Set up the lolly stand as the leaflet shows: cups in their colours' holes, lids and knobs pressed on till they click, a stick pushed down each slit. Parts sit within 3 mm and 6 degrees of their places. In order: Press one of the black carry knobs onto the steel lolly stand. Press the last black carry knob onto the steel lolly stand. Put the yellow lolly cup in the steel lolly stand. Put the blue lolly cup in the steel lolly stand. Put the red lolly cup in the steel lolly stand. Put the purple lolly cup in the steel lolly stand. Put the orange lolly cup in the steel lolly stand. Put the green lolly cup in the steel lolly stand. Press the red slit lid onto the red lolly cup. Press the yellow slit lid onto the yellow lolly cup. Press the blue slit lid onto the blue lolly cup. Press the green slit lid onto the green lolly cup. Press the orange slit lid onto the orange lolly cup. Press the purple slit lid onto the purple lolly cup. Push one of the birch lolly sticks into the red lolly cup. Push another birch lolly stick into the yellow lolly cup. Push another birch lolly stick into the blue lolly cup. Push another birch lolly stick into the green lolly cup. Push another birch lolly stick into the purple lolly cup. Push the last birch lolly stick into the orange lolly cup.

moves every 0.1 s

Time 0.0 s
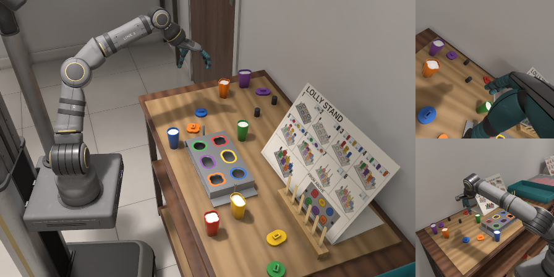C543 R490695563500600500600500504081t513490603i518589604m503590605e401674520

R501500499
B502504504
B506514515
B512528529
B518541542
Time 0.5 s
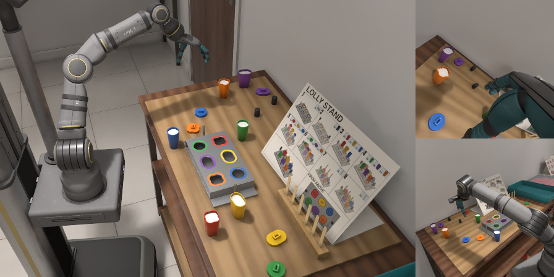C543 R488695576500600500600500509081t513490603i518589604m503590605e402674527

B522551552
B523556558
R500499500 B523557560
B522553556
B519546548
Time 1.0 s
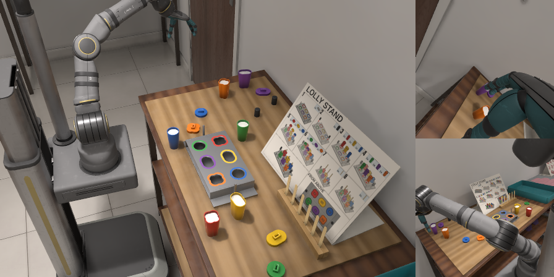C543 R476695624500600500596500528081t513490603i518589604m503590605e401675558

B515534536
B509520522
hold
hold
hold
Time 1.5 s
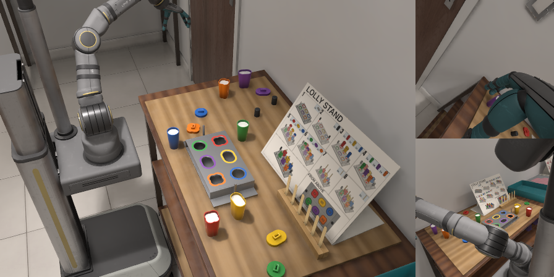C543 R471695636500600500594500534081t513490603i518589604m503590605e399674568

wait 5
Ri501500500
Ri502500500m501500500
Rm502500500
hold
hold
hold
hold
R508501496503504501500t500502501i500495501m500498500
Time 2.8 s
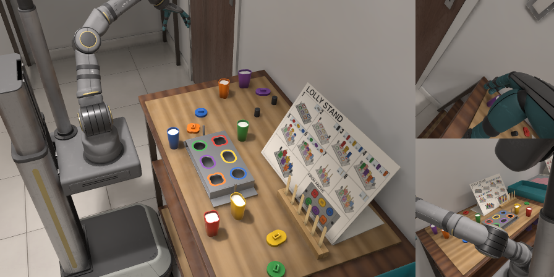C543 R471695636500600500594500534081t513490603i520589604m505590605e399674568

R517502491506509502500t500507501i500490501m500492500
R533505483510514503500t500512501i500486501m500488500
R546507477512517503500t500512501i500488500m500488500
R556510472512518503500i500489500m500488500
R561512470512518502500t500505499i500490500m500488500
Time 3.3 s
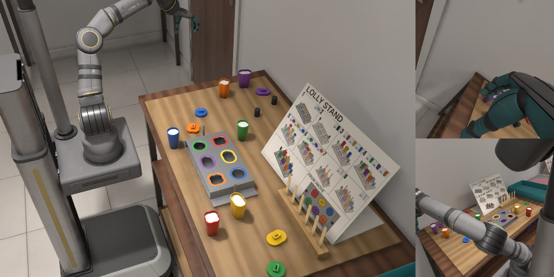C543 R483697630498599512599500516057t513503606i520571606m505575605e402674568

R562513469512517501500t500503498i500496500m500489500
R563514469512516500500t500507499i500496500m500495500
R562515469512516499500t500509500m500497500
R562516468511516499500t500508500i500493499m500495499
R561517469511516499500t500501500i500499500m500499500
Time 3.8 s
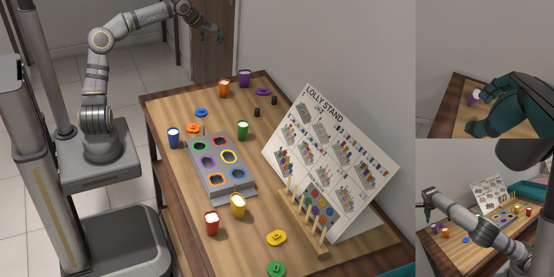C543 R509703618502596529600500493039t513513605i520563605m505564605e413675569

R561517469511515498500t500502500i500499500m500499500
R561519470511515498500i500502500m500501500
R560520470511515497500m500501500
R560522470510515497500
R559523471510515496500
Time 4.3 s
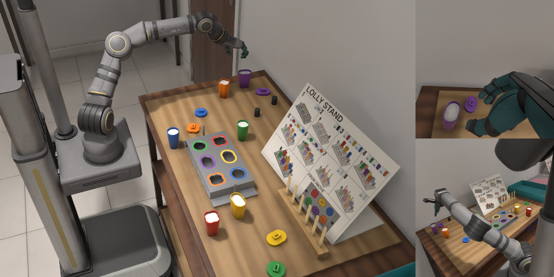C543 R533711606512590541596500472037t513514605i520564605m505564605e427681570

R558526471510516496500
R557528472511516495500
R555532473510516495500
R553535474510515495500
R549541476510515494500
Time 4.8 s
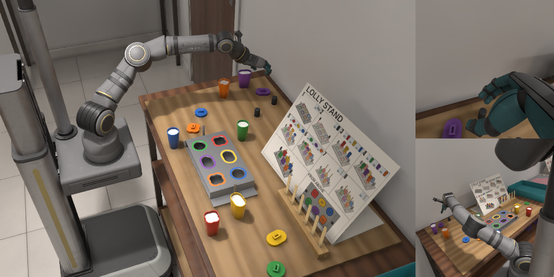C543 R557722594527583549587500451037t513514605i520564605m505564605e443691569

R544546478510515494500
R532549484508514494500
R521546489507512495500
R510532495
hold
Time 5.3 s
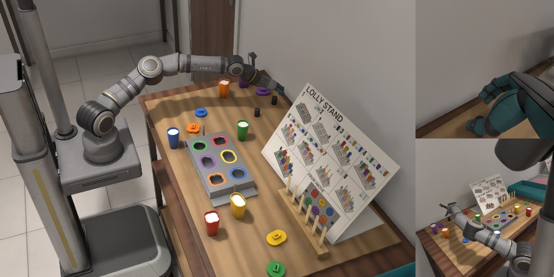C543 R570740588542575551577501436037t513514605i520564605m505564605e451704569

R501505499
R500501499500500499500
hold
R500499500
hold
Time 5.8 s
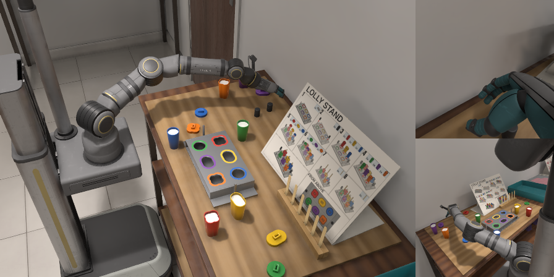C543 R571742588543574551576500435037t513514605i520564605m505564605e451705569

R499498497499500501500
R497498492496500503500
R492496484493501506500
R487495475490501508500
R485496472489501509500
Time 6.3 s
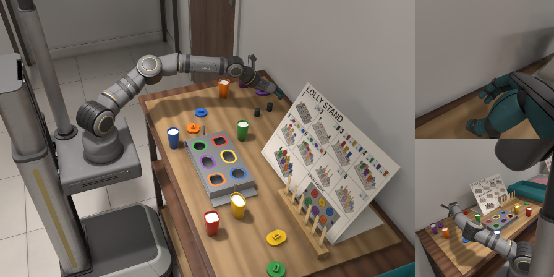C543 R568741582539581545576500435037t513514605i520564605m505564605e450703569

R487499474490500508500
R491501482492500507500
hold
R498500495
hold
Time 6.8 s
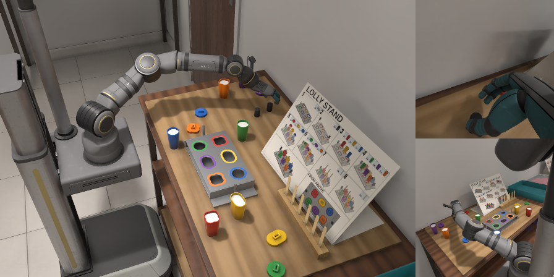C543 R564741576533587538576500435037t513514605i520564605m505564605e449701569

hold
hold
R501509500t500503500i500498500m500497500
R501518500t500505500i500495500m500495500
R501524500501500500500t500505500
R500522499t500505500i500496500m500495500
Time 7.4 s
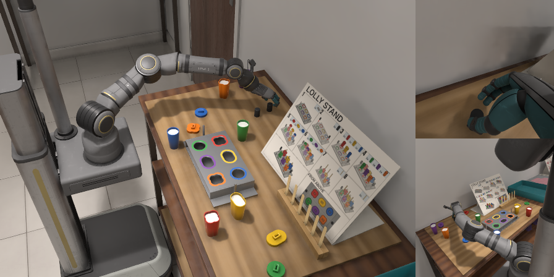C543 R564745576532587538576500435029t513518605i520560605m505560605e449702570

R500517499t500505500i500496500m500495500
R500512499t500505500i500496500m500495500
Rt500505500i500496500m500495500
Rt500505500i500496500m500495500
Rt499500500i500495500m500501500
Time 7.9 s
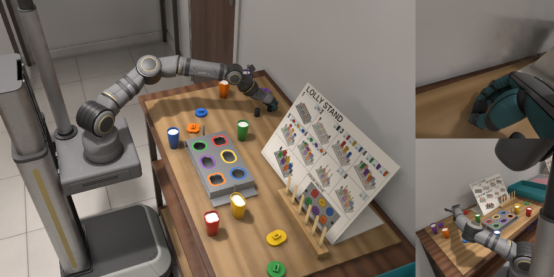C543 R564750576533586538576500435018t513524605i520554605m505554606e450704570

Ri500495500
Rt500506499i500499500m500497499
R500498499t501514496i499497498m500493498
R497487497500498500500t501515496
R493474494500495500500t501515496i499495498m500493498
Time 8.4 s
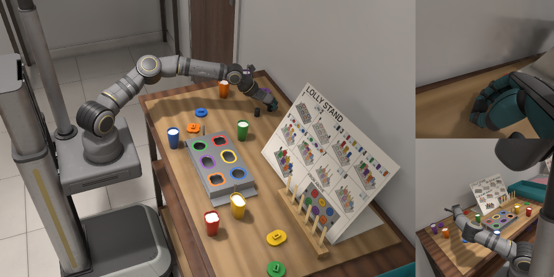C543 R564750576532586538576500435016t513525605i520553605m505554605e449703570

R482463486500490499500t501514495i499494498m500492497e483457490
R470461477500487500500t501514495i499493498e475442483
R459466470500484500500t501515495m499491496
R453473466500484500500t501517495i499492498m499490496
R450479465500483500500t501519493i499491497
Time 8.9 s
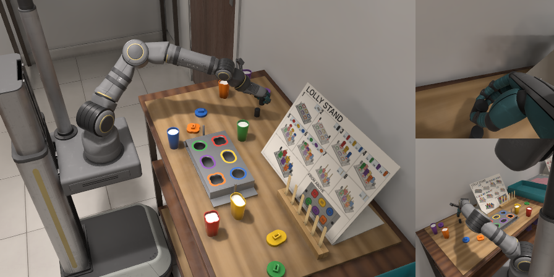C543 R552736568526586544586499449015t513526604i520553605m505554605e439681563

R449483463500484501500e464450456
R448486463499484501500m500489495e464458453
R447488462499484501500
R447490462500484501500
R447491461500484501500
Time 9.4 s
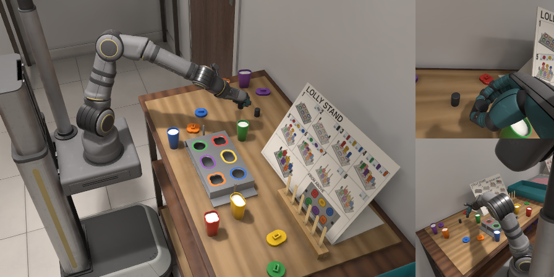C543 R530729553516586548595499470014t513526604i520552605m506554605e424663543

R447494462500484501500
R447496461500483501500e461491422
R448498461500483501500e460500425
R449499462500482501500e461506436
R457501468500483501500e468509453
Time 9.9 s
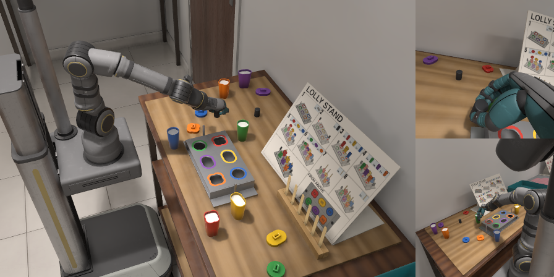C543 R508728538505586550600499493014t513526604i520552605m506554605e407659513

R466503475500484501500e478508468
R480504484500489501500
hold
hold
hold
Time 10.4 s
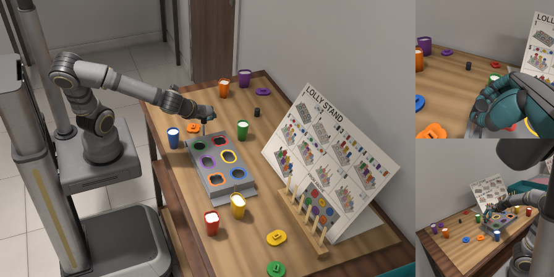C543 R499729532497586551600499507014t513526604i520552605m506554605e401662505

hold
hold
hold
R501500499
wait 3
R501500500499500500500
R500502501494500500500
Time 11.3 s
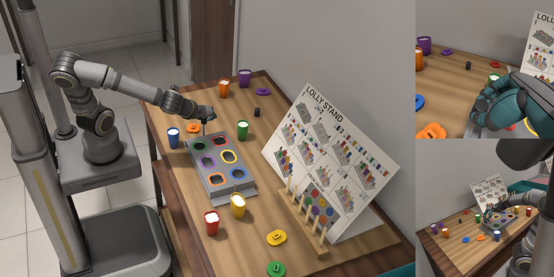C543 R499729532497586550600500507014t513526604i520552605m506554605e401662505

R499504501490500500500
R499505501490500500500e498499506
R500506501
R500506501
R501507500t502519493
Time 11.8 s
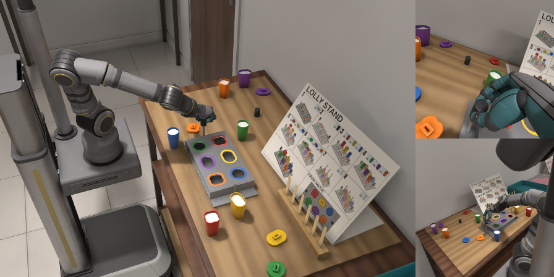C543 R498731532496591542600501507014t513526604i520552605m506554605e401661507

R501507500
R501507500
R500507500
R500507500
R501507500
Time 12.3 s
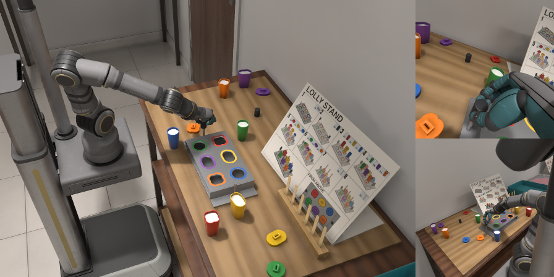C543 R498734532496591541600501507014t514526604i520552605m506553605e402661506

R501507500
R501507500
R500506500
R500506500
R501506500
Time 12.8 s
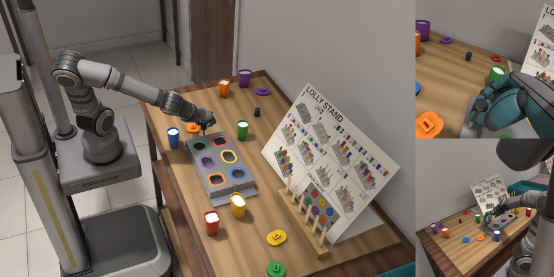C543 R498736532497591542600500507014t515526604i520552605m506553605e403661506

R501506500
R500506500
R500506500
R501500500
Rt498519494i498492498
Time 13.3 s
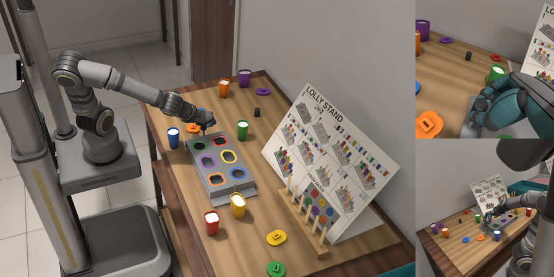C543 R498736532497591542600500507014t516526604i520552605m506553604e403661505

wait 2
R501501500
hold
R500501500
R500500500
R500499500
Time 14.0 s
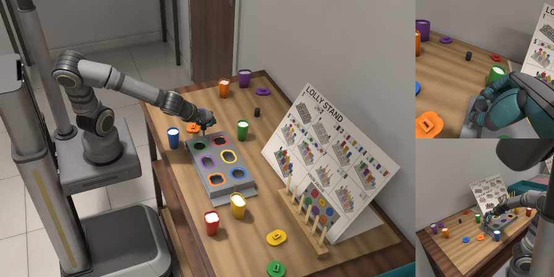C543 R498736532497591541600500507014t515525605i520552605m506552604e403661506

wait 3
Rt499511497i500496499m499495498
Rt500501500i500499500m500499500
Rt500499500i500501500m500501500
Rt500499500i500502500m501501500
Rt500498500i500502500m500502500
Rt500498500i500503500m500503500
Rt499492499i500508500m500509500
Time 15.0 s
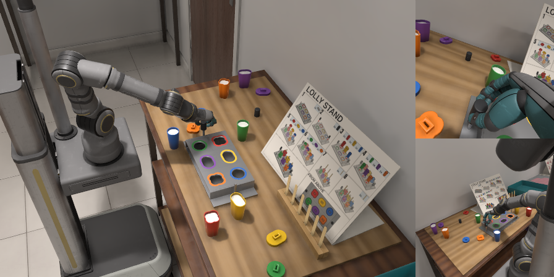C543 R498736532496591541600501507021t515522605i520555605m506556605e403661506

Rt499492499i500508500m500509500
Rt498494499i500506500
Rt499497500i500503500m499502500
Rt499499500
hold
R501495500
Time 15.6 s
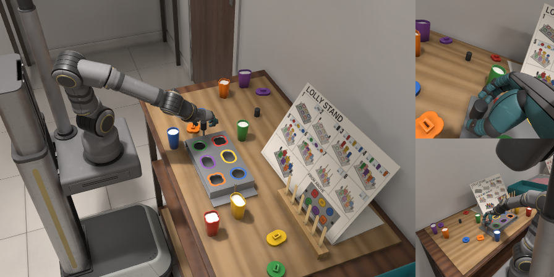C543 R498736532496591541600501507037t513514604i520564605m505564605e403661506

R501484500500499500500
R506476504498496500500
R515475511495490500500
R525481518493486500500e528493527
R529491522493486500500e537492547
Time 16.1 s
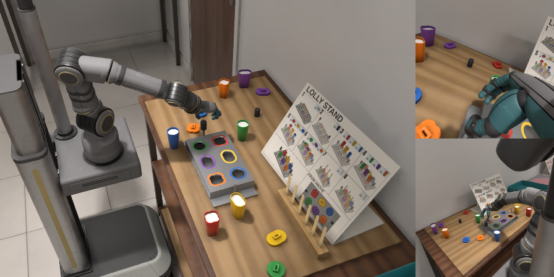C543 R502728534493593537599501516037t513514604i520564605m505564605e406660509

R529493522493487498500e538495578
R529495522493488497500e538503590
R537496526493486495500
R546503533492484495500
R553509538492482496500
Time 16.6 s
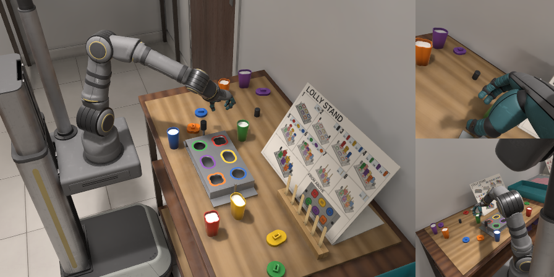C543 R515726544490596525594501535037t513514604i520564605m505564605e424662541

R555513541491481496500e557539540
R555515541492480495500e555544532
R554516541492480494500e552549526
R553519539492480493500e549554519
R550522538492480492500e547554508
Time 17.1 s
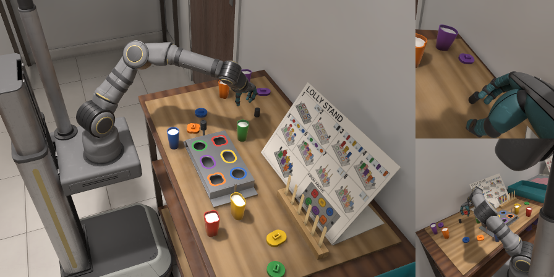C543 R538732560491599510580501560037t513514604i520564605m505564605e447681554

R542525532493481492500e539548500
R532526524495483492500e530543498
R520520514497488494500e519531499
R510512507e509519502
hold
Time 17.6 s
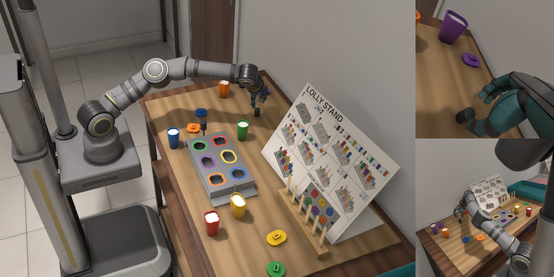C543 R551741569499600500565501576037t513514604i520564605m505564605e459697554

R501500500500500499500
hold
hold
R500508499t500504500i500496500m500496500
R500516498500500499500t500505500i500495500m500495500
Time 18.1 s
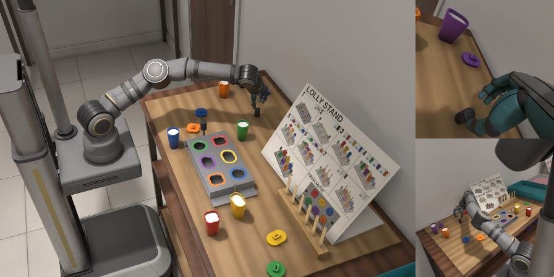C543 R551742569500600500565500576033t513516604i520562605m505562605e459698554

R500522498t500505500i500495500m500495500
R500521499t500504500i500495500m500495500
R500516499t500504500i500495500m500495500
R500511500t500504500i500495500m500495500
Rt500504500i500495500m500495500
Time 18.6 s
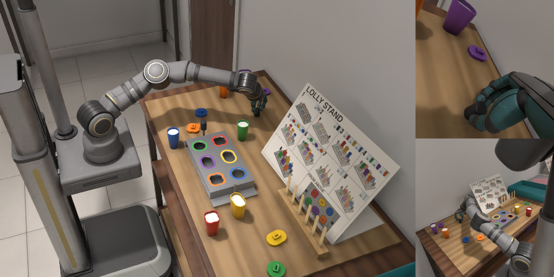C543 R551750569500600500565500576019t513522604i520554605m505554605e459700556

Rt500504500i500495500m500495500
Rt500499500i500494500m500495500
Rt500504499i499498499m500499499
Rt501512497i499496498m500497498
R499498499t502520494i498494497m500494497
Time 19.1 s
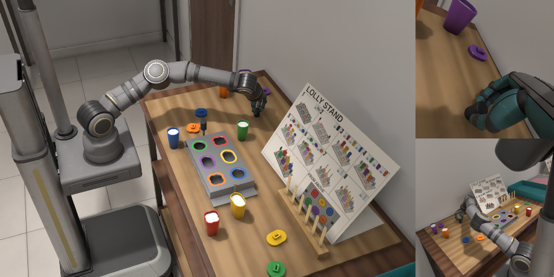C543 R551750569500600500565500576015t513524604i520552605m505552605e459700556

R495486499500501500500t502519494i499492497m500493497
R488472498500503499500t501518494i498490497m500491497
R475459496500504499500m499491496
R462452492500505499500
R452452487500505499500t502518494
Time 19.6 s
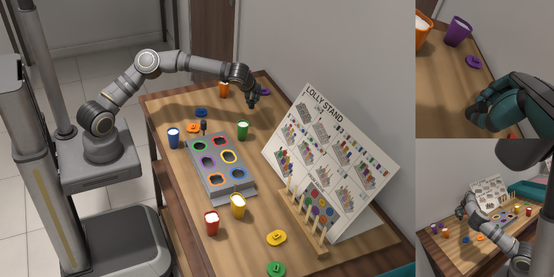C543 R545739568502600500568499573014t513525604i520552605m505551605e451692560

R448454483500506499500
R446457477500505499500
R446459473500505499500
R447462467500505500500
R448465463500505500500e452473492
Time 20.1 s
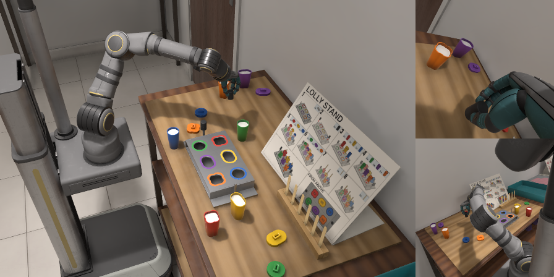C543 R523721559505600500573496568014t513525604i519552606m504551605e429674562

R451468458500505500500e457479492
R454470453499505500500e464486494
R457473448499505500500e472490493
R461476444500505500500e481493493
R466480439500505501500e490493490
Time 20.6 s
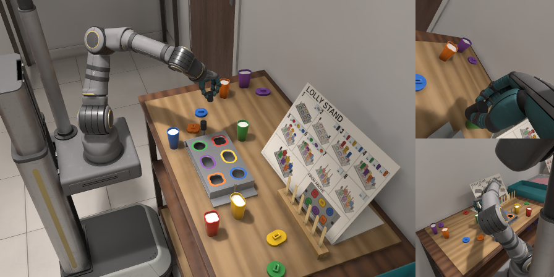C543 R503709538506600500578495562014t513525604i519552606m504551605e414668559

R472484436500506501500e499492486
R478489432500506501500e506489479
R484493430500506501500e509487471
R492498428500506501500e511485461
R499503428499506501500e510484450
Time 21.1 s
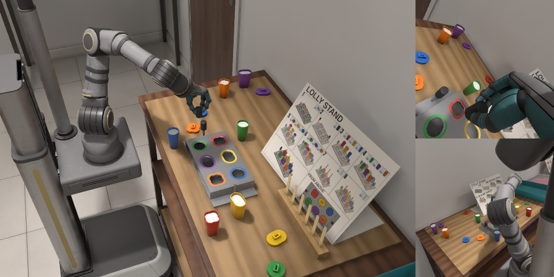C543 R495705511505600500583495555014t513525604i519552606m504551605e416663550

R507508430500506502500e505484437
R512512433500506502500e492486417
R517511442500506501500t501518494e477494400
R520510450499506499500e475505401
R523511457499506499500
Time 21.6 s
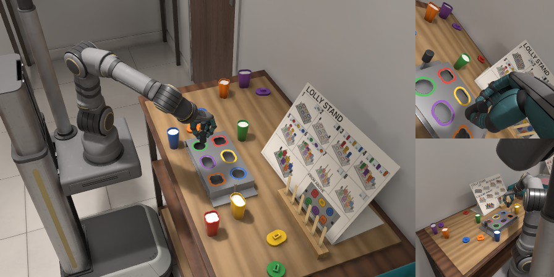C543 R499710486503600501587497548014t513525604i519552606m504551605e411659516

R530517457499506500500
R536523455499507501500
R543530455499508501500
R548534458499509501500
R547536467499509501500
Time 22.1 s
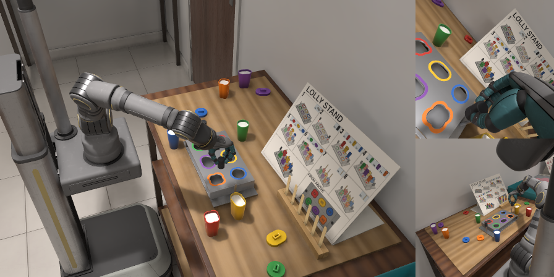C543 R514720467501600500592498539014t513525604i519552606m504551605e418670490

R542535476499508501500
R529526487499506501500
R516515494
R507505499
hold
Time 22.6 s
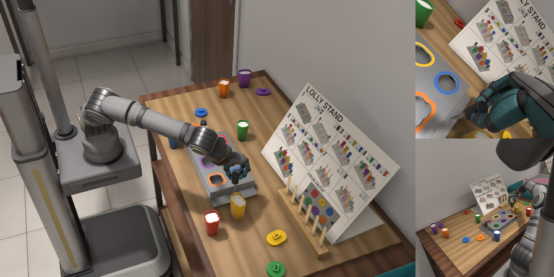C543 R522728462500600500594500533014t513525604i519552606m504551605e428678485

hold
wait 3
R500499501
Rt500518494i499489496m501492497
R500499501
R500499501
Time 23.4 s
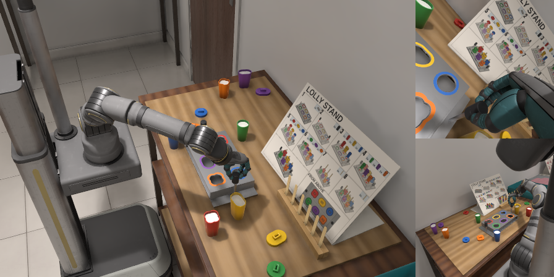C543 R523728462500600500594500533014t512525604i520551605m506552605e428678485

hold
hold
hold
R501503501501501500500
R501505501t503518494i498491497m499491496
R501507501501500499500
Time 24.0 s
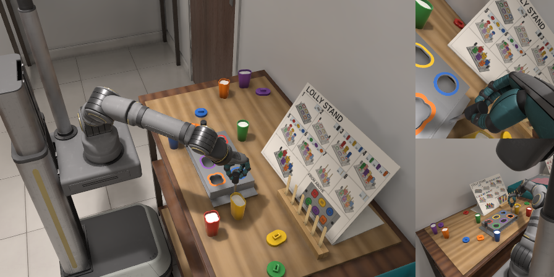C543 R523729463500600500595500533014t511525604i521551605m506552605e428678485

R501507500
R500507500
R500507500
R500507500
R500507501
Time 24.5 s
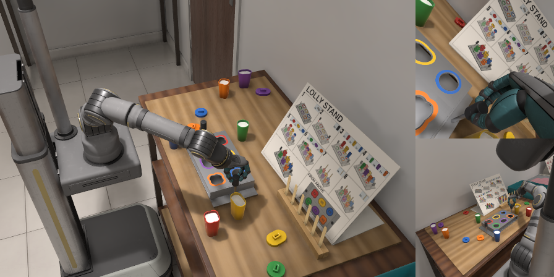C543 R523732463501600501594499533014t512525604i521551605m506552605e428678484

R501507500t504518494
R501507501
R501507500
R500507501
R500507501
